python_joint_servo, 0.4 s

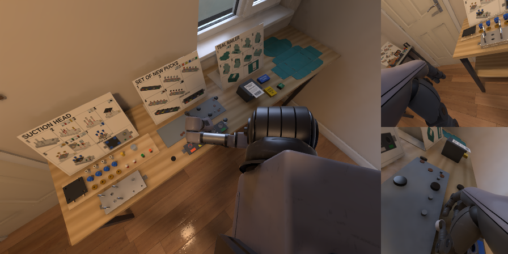R joints -21 21 97 -5 -99 146, 208 -493 9, 13 -7 -99, -76 -65 -6, 13, tips 15 27 108, 23 66 109, 5 44 74, -11 40 66, -27 38 59. L joints -29 19 141 8 -74 16, 320 310 187, 0 0 -100, -100 0 0, 96, tips 15 12 123, 26 -105 124, 5 -106 125, -16 -106 122, -40 -102 103. Torso joints 612. Base. Camera 176 -61 865, 11 -43 -89, -97 -25 0
right.servo_j([-0.375, 0.372, 1.699, -0.089, -1.726, 2.553])
right.gripper.move(0.013)
right.move_thumb(0.015, 0.027, 0.108)
right.move_index(0.023, 0.066, 0.109)
right.move_middle(0.005, 0.044, 0.074)
right.move_ring(-0.011, 0.040, 0.066)
right.move_little(-0.027, 0.038, 0.059)
left.servo_j([-0.501, 0.339, 2.455, 0.142, -1.290, 0.272])
left.gripper.move(0.096)
left.move_thumb(0.015, 0.012, 0.123)
left.move_index(0.026, -0.105, 0.124)
left.move_middle(0.005, -0.106, 0.125)
left.move_ring(-0.016, -0.106, 0.122)
left.move_little(-0.040, -0.102, 0.103)
torso.move(0.612)
base.move(0.000, 0.000, 0.000)

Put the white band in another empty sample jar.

right.servo_j([-0.371, 0.370, 1.690, -0.088, -1.722, 2.555])
right.gripper.move(0.006)
right.move_thumb(0.015, 0.032, 0.108)
right.move_index(0.022, 0.060, 0.109)
